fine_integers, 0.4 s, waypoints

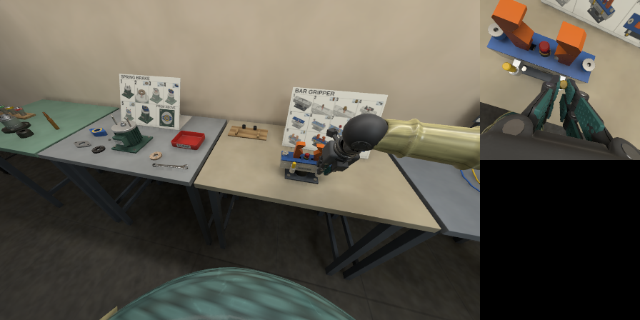R 615 -178 117, 42 4 -91, 8 -100 0, 12. Base. Camera 132 19 532, 72 18 -67, 24 -97 0
61544,-17811,11703,-30443,-1179,-6725,1203,0,0,0

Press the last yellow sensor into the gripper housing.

61525,-17804,10579,-30443,-1183,-6732,23,17,8,8
